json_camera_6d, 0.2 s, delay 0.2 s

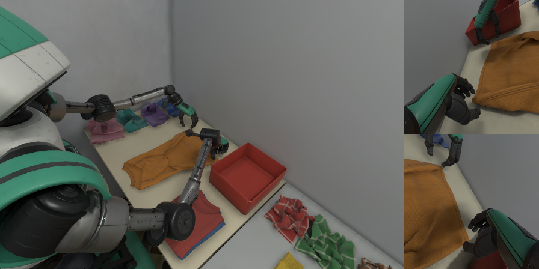R 65 97 938, 4 80 60, 38 -56 73, 31, tips 15 24 125, 21 70 125, 4 69 126, -12 70 122, -27 72 110. L -81 -51 1092, -3 78 62, -97 -17 17, 34, tips 15 -22 124, 21 -71 125, 4 -71 126, -13 -72 122, -28 -73 109. Base. Camera 707, 8 -77 -63
{"right": {"position": [0.065, 0.097, 0.938], "rotation": [-0.924, -0.196, 0.328, 0.380, -0.565, 0.732], "gripper": 0.031, "thumb": [0.015, 0.024, 0.125], "index": [0.021, 0.070, 0.125], "middle": [0.004, 0.069, 0.126], "ring": [-0.012, 0.070, 0.122], "little": [-0.027, 0.072, 0.110]}, "left": {"position": [-0.081, -0.051, 1.092], "rotation": [-0.233, 0.600, -0.765, -0.972, -0.166, 0.165], "gripper": 0.034, "thumb": [0.015, -0.022, 0.124], "index": [0.021, -0.071, 0.125], "middle": [0.004, -0.071, 0.126], "ring": [-0.013, -0.072, 0.122], "little": [-0.028, -0.073, 0.109]}, "base": [0.000, 0.000, 0.000]}

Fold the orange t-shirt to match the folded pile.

{"right": {"position": [0.065, 0.104, 0.946], "rotation": [-0.921, -0.208, 0.329, 0.388, -0.562, 0.730], "gripper": 0.031, "thumb": [0.015, 0.024, 0.125], "index": [0.021, 0.069, 0.125], "middle": [0.004, 0.069, 0.125], "ring": [-0.012, 0.070, 0.122], "little": [-0.027, 0.071, 0.110]}, "left": {"position": [-0.080, -0.041, 1.099], "rotation": [-0.233, 0.602, -0.764, -0.972, -0.173, 0.160], "gripper": 0.034, "thumb": [0.015, -0.022, 0.124], "index": [0.021, -0.071, 0.125], "middle": [0.004, -0.071, 0.126], "ring": [-0.013, -0.072, 0.122], "little": [-0.028, -0.073, 0.109]}, "base": [0.000, 0.000, 0.000]}
